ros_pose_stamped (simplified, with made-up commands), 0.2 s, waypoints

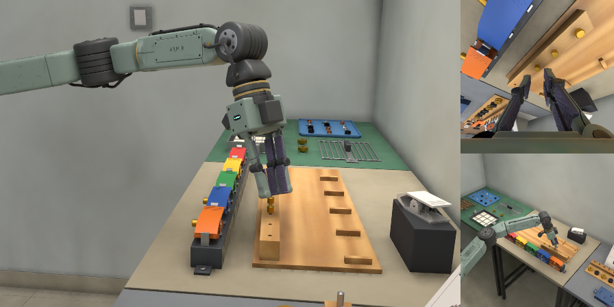R 848 -402 92, 14 -33 -93, 91 41 0, 24. Base. Camera 584 -1163 350, 24 94 -25, 97 -24 1
pose: {position: {x: 0.8484, y: -0.4019, z: 0.0920}, orientation: {x: 0.534, y: 0.825, z: -0.101, w: 0.153}}
gripper: {position: 0.0239}
base: {forward: 0.0000, left: 0.0000, turn_left: 0.000}

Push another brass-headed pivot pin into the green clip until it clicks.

pose: {position: {x: 0.8482, y: -0.4020, z: 0.0687}, orientation: {x: 0.535, y: 0.824, z: -0.101, w: 0.156}}
